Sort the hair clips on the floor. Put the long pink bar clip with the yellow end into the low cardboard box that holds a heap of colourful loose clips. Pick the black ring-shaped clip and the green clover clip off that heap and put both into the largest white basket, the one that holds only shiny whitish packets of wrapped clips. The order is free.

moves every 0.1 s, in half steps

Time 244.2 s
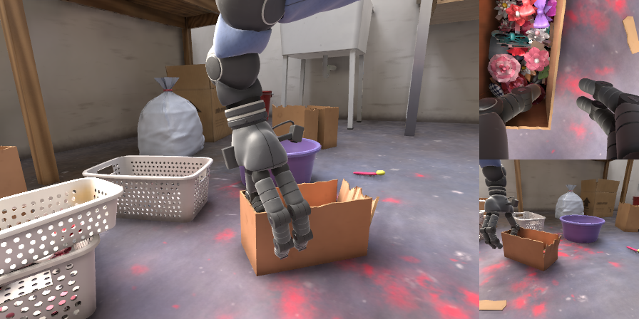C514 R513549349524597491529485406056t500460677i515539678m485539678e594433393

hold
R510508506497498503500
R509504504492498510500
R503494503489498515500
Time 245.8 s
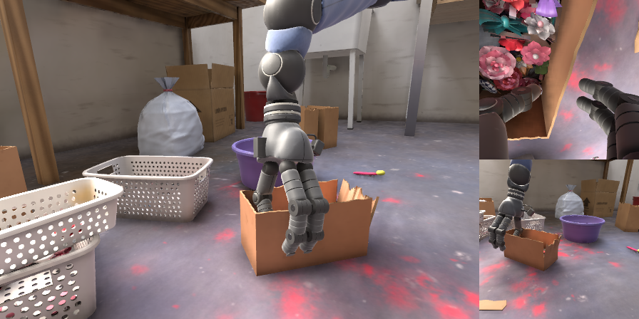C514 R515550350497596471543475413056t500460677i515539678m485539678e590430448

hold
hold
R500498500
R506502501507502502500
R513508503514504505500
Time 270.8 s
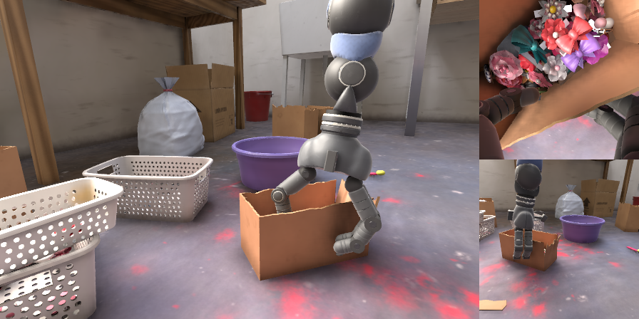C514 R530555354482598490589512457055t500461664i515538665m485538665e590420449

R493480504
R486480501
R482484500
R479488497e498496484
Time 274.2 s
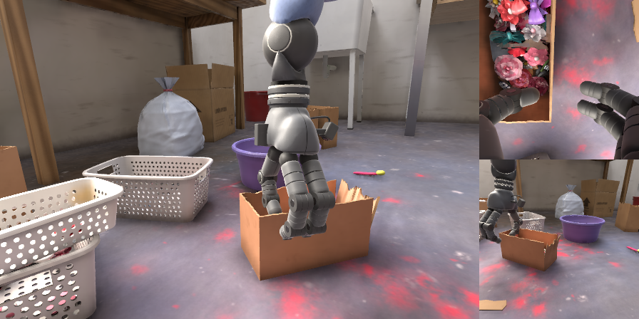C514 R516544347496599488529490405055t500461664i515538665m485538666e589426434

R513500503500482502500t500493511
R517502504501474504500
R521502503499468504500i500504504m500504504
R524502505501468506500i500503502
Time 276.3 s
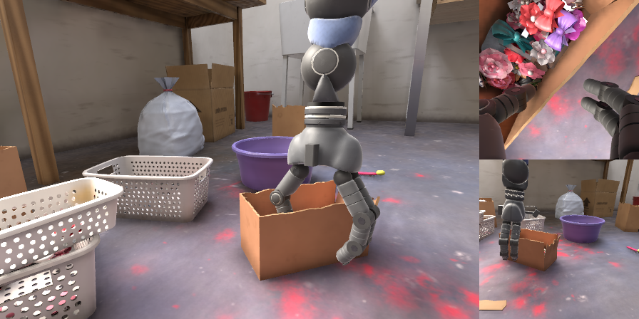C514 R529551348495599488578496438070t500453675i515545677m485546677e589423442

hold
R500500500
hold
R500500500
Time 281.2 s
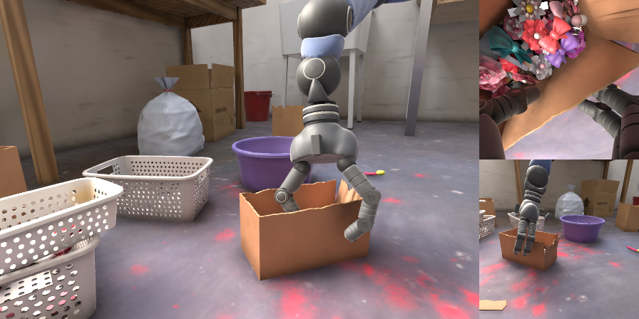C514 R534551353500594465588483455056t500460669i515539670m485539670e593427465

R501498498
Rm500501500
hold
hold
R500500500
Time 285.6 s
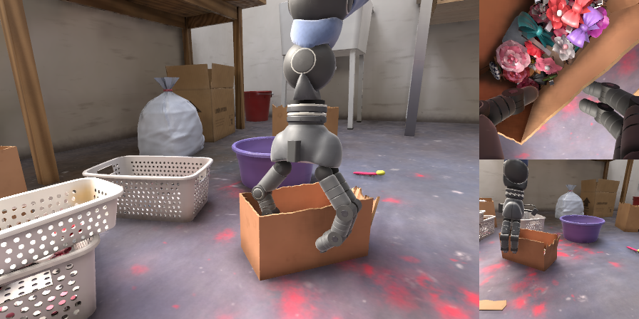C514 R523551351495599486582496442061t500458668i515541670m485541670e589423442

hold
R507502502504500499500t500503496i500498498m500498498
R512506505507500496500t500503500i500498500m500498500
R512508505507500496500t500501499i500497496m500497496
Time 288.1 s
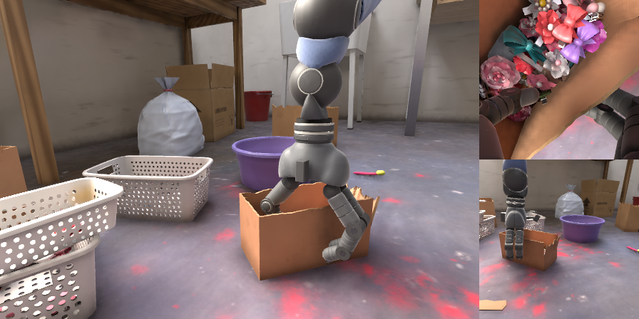C514 R527558353498600493581497442055t500460664i515538665m485538665e589426438

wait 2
R500498500
hold
R500498502
R502498501
R504498501
R507496502
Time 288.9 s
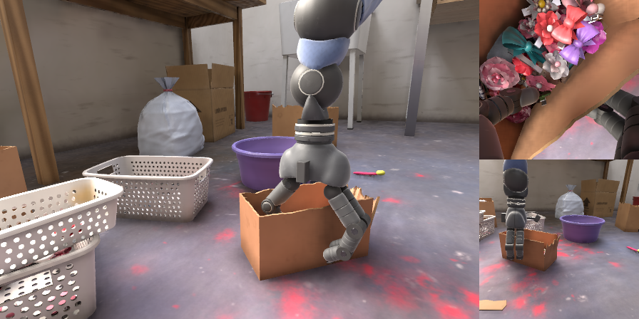C514 R528558353498600493581497442055t500460664i515538665m485538665e589426438

R507496502
R506496501
R506496501t500501500
R506498501
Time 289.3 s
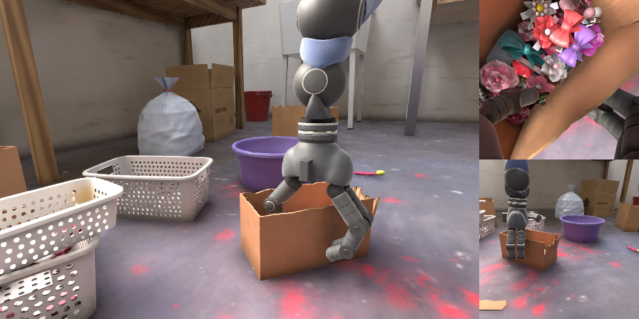C514 R529557354498600493581497442056t500460664i515538665m485538665e589426440

R504498501
hold
hold
Rt500501500
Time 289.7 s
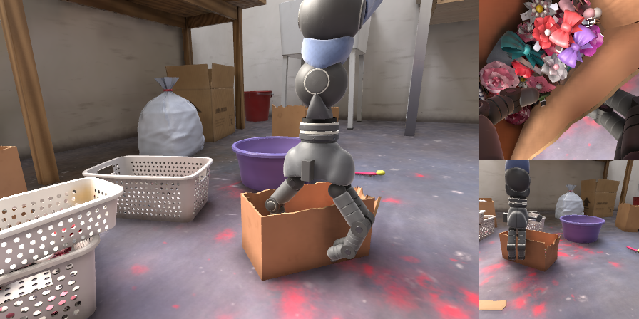C514 R529558354498600493581497442055t500460664i515538665m485538665e589426440

hold
hold
hold
hold
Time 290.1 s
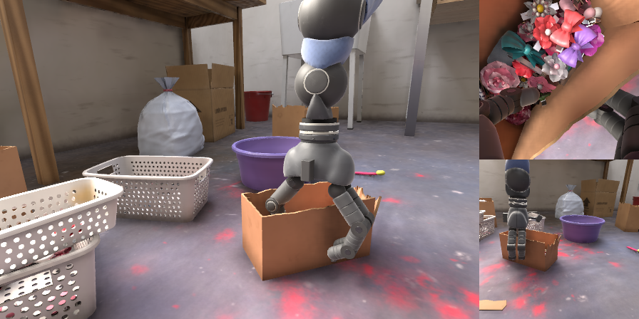C514 R529558354498600493581497442054t500461664i515538665m485538665e589426440

hold
hold
R498494499
R494490499500498500500
R494484499
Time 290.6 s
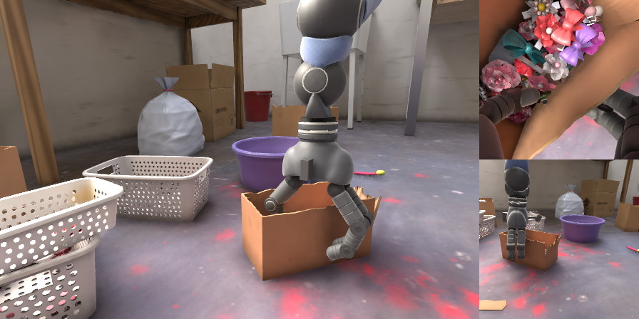C514 R529557354498600492582497442054t500461664i515538665m485538665e589426440

R493480498
R490478494498500500500t500499500
R486476491495500503500
R484478492491500506500
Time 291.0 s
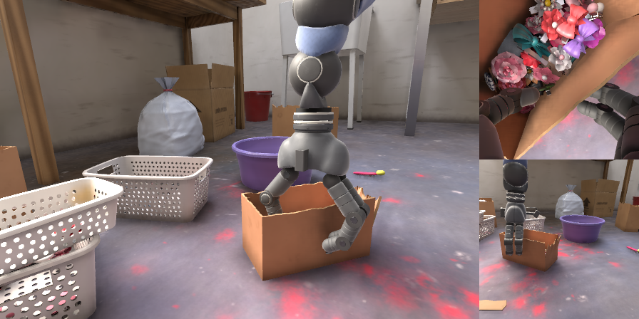C514 R526553353497600491582497443055t500461664i515538665m485538665e589424440

R486480491491500506500e502494518
R491488496495502503500
hold
R500500500498500500500
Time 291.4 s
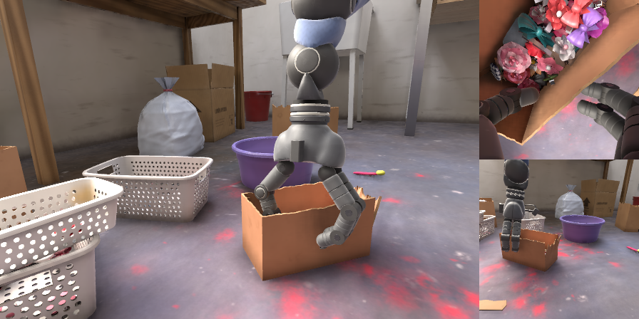C514 R524551351495599487582497442055t500460664i515538665m485538665e589423443

hold
Rt500498503i500504506m500505506
R500496500500508498500t500497506i500505507m500505507
R498496499500518498500
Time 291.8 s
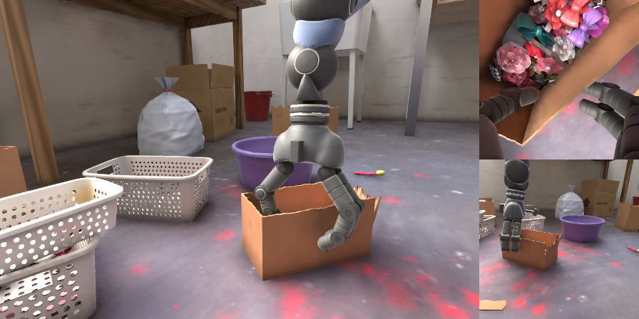C514 R524551351495599486580496441061t500458667i515541670m485542670e589423443

R497498497500526498500
R495498497499532496500
R495496497499534496500
R497498497499534496500
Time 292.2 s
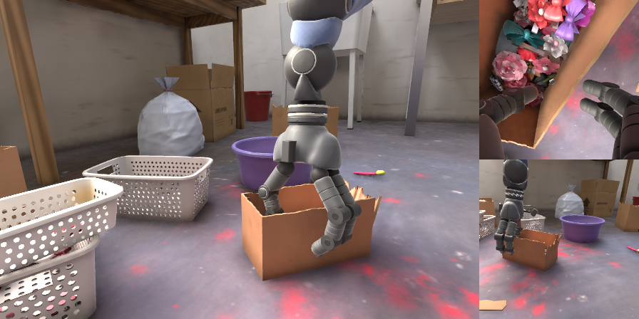C514 R523551351494599486564493424063t500457670i515543672m485543672e589426443

R497498497499534496500t500499500
R495498497499536496500
R493496498499536496500
R495498497499534494500
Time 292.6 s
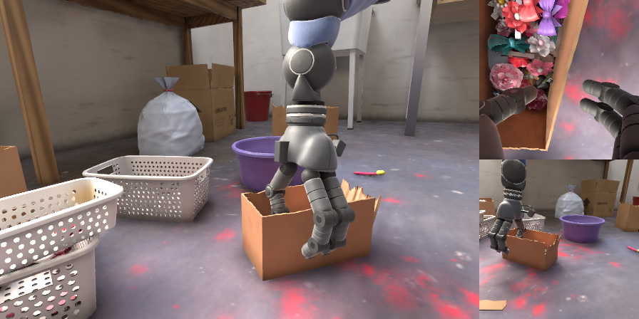C514 R522551350494599487541490409064t500456670i515543672m485543672e590430442

R497498497499534494500e502514491
R495498497499536496500
R493496498499536496500
R495496497499536496500
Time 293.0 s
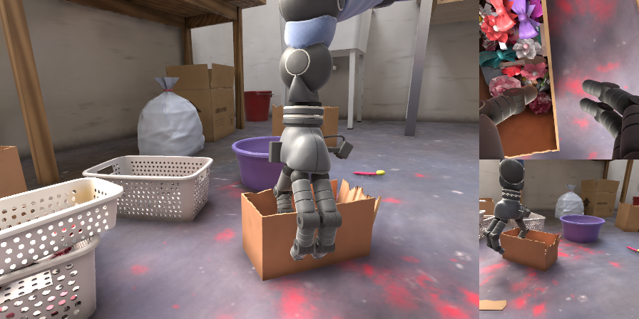C514 R521551349494599487514488402064t500456670i515543672m485543672e590432441

R497498497499534496500
R497498497499534496500
R495498497499534496500
R495496497499528496500
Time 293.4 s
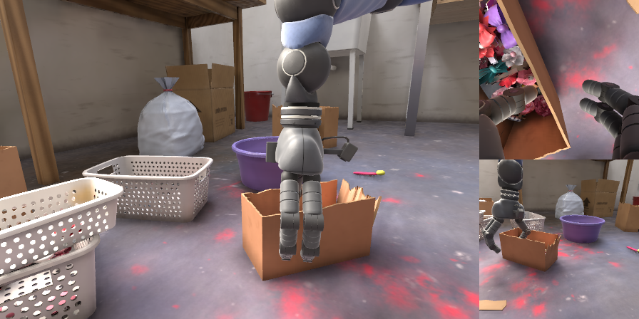C514 R519551349494599487487487402064t500456670i515543672m485543672e590436440

R498496499500520498500
R500498498500514500500
R500498498
hold
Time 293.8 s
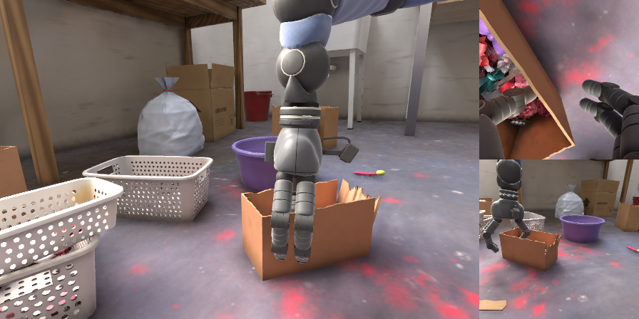C514 R519551348494599488476487404064t500456670i515543672m485543672e590437439

R500496500500500500500
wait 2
R500502500
R500506500
R502508500e501506494
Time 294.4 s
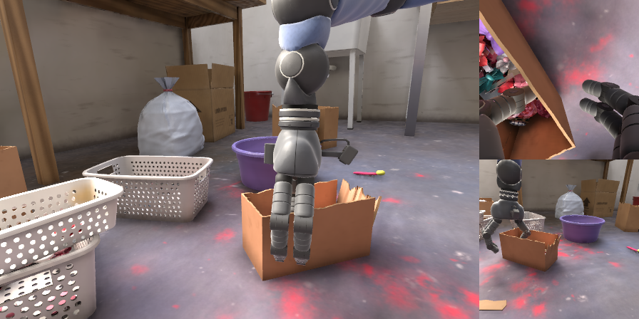C514 R519552348494599488476487404064t500456670i515543672m485543672e590437439

R502506500e498502490
R500504500
R500504502
R502504501
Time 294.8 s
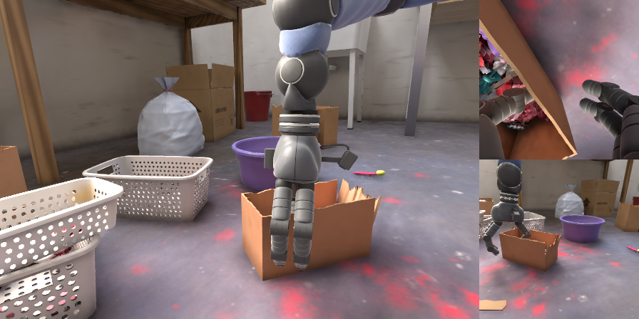C514 R519554348494599488476487404064t500456670i515543672m485543672e590437439

hold
R500498500
hold
hold
hold
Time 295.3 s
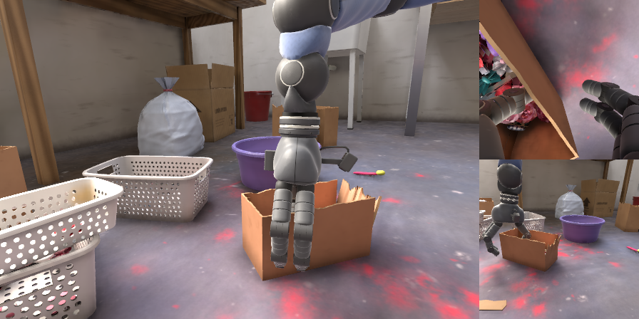C514 R519555348494599488476487404064t500456670i515543672m485543672e590438439

R501498498
R501498496
R501500494
hold
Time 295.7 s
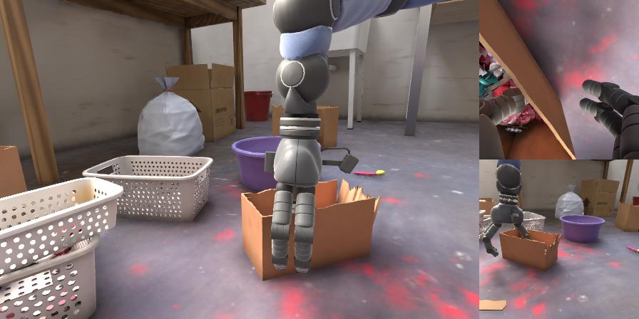C514 R519555347494599488476487404064t500456670i515543672m485543672e590438438

R501498496
R501498496
R501498494
R501498496t500500501
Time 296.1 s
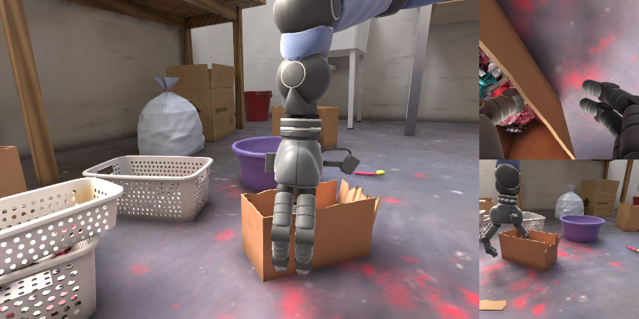C514 R519555347494599488476487404065t500455670i515543672m485543672e590438437

hold
hold
R500496498t500501500
hold
R500494498
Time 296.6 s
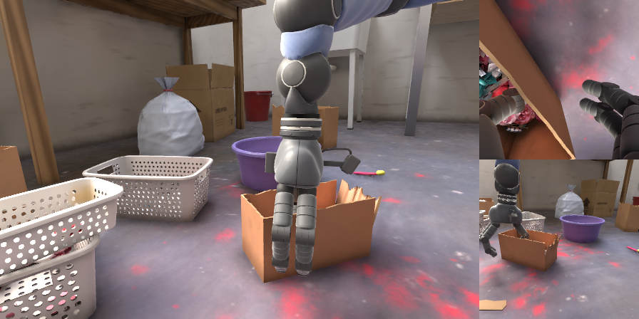C514 R519555346494599488476487404065t500455671i515543672m485543672e590438436

Rt500502500
R500492498
R500492498
R500492498t500502499
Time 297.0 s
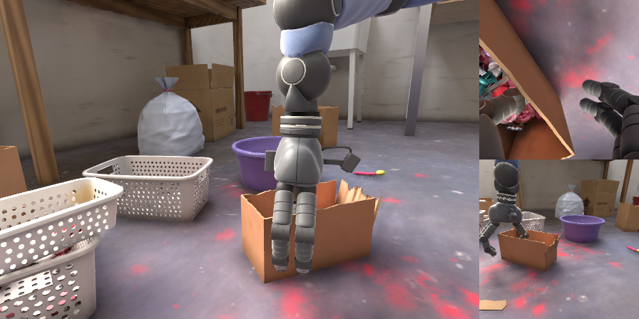C514 R519554346494599488476487404065t500456671i515543672m485543672e590438436

R501492498
R500492498
R500492498
hold
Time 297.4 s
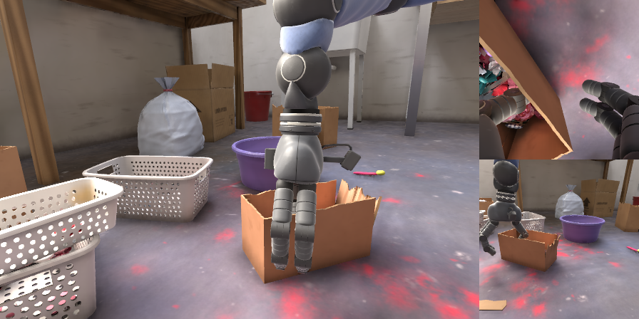C514 R519553346494599488476487404063t500457670i515543672m485543672e590437436

Rt500499500
hold
hold
hold
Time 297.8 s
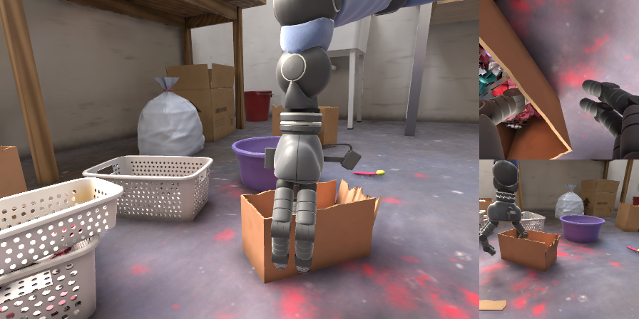C514 R519553345494599488476487404064t500456670i515543672m485543672e590437436

R501488504500490500500
R502478508500480502500
R504480507501474504500
R507488504501468504500
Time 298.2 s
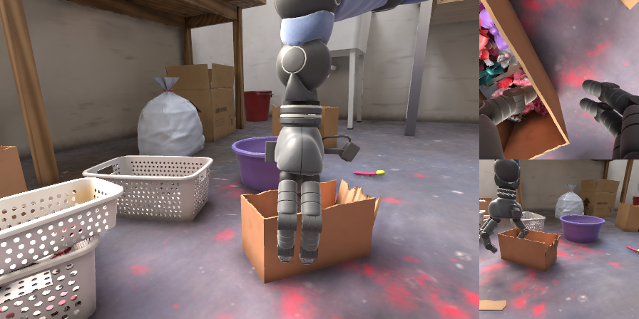C514 R519550347494599487489487402064t500456670i515543672m485543672e590435438

R507494502501464504500
R507494502501464506500
R507496504501464506500
R507494504501464504500
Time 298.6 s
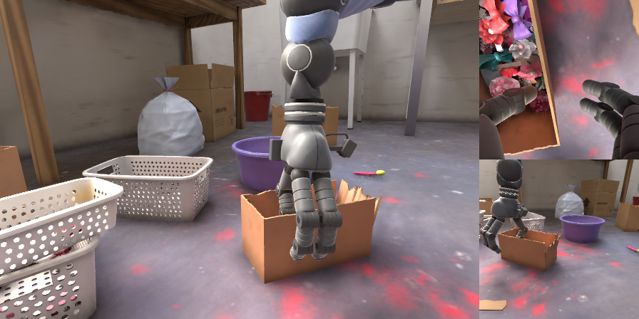C514 R521550347494599487517488402064t500456670i515543672m485543672e590432440

R509494502503464503500e499484496
R507494502501466506500
R507494502501464506500
R508498506501464504500
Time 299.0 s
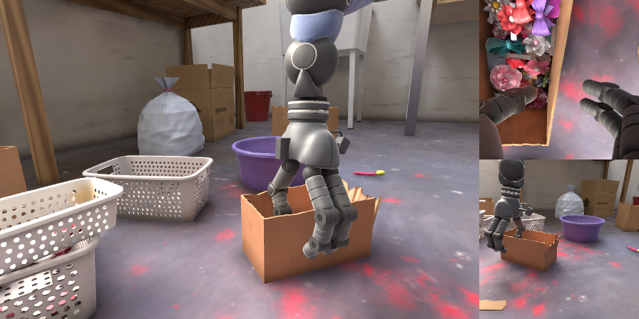C514 R523549348494599487544490411064t500456670i515543672m485543672e589428441

R507494504501464504500
R507494504501464504500
R507494502501466506500
R507496504501466506500
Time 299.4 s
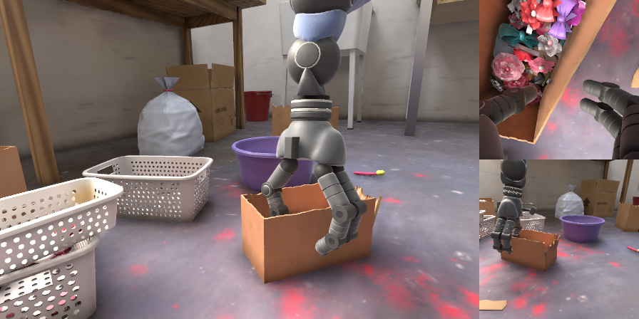C514 R524549349495599486567493426064t500456670i515543672m485543672e589425443

R507496502501466504500
R507494502501470504500e497488497
R507496502500478502500
R504496501500488502500
